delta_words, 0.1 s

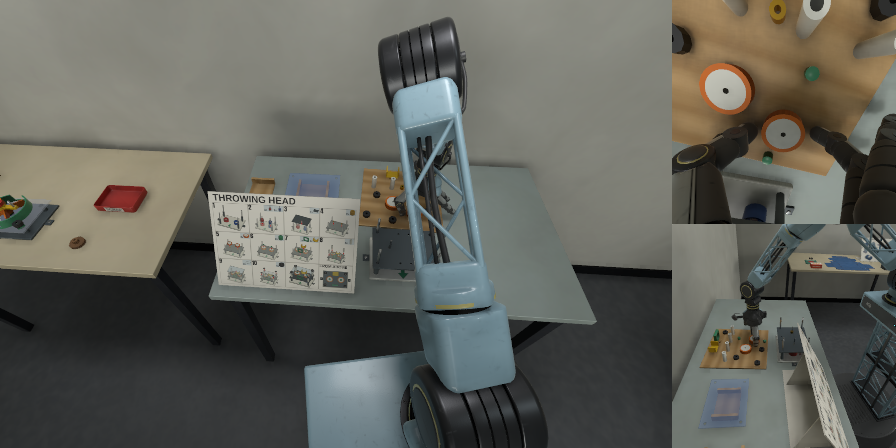R 287 865 744, 0 100 0, 99 0 12, 70, tips 0 -48 174, 30 124 158, 0 46 176, -30 124 158. Base. Camera 1715, 0 79 62, 100 0 0

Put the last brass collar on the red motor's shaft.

R down 3 close 9t500505493i500501499m500495493r500501499
